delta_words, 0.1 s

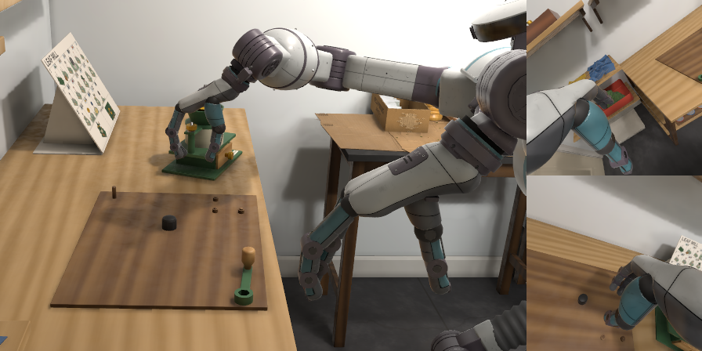R -125 503 1392, -4 99 -16, -98 -1 22, 45, tips 21 24 153, 34 91 155, 9 90 155. L 145 375 652, 0 100 0, 100 0 4, 119, tips 21 13 152, 30 -130 154, 6 -130 154. Base. Camera 665, 2 37 93, 100 -5 0

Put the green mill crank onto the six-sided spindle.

R right 10 down 12 near 57 tipaway 1 ccw 4 close 2t500502500i500499500m500501499 L right 0 tipaway 0 B500500500
